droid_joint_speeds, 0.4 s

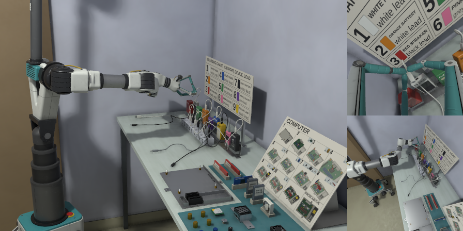R joints 90 17 -110 72 15 -67 -93, 930 -108 174, 90 -28 -33, -39 -21 -90, 3, tips 0 -3 166, 11 5 167, -8 3 167. Torso joints 292. Base. Camera -624 -1906 796, 58 76 -31, 80 -60 1

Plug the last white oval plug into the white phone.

[-0.05, -0.05, -0.01, -0.14, -0.04, 0.07, 0.03, 1.00, 0.000, 0.000, 0.000, 0.000, 0.000, 0.000, 0.000, 0.000, 0.000, 0.000, 0.000, 0.000, 0.000]
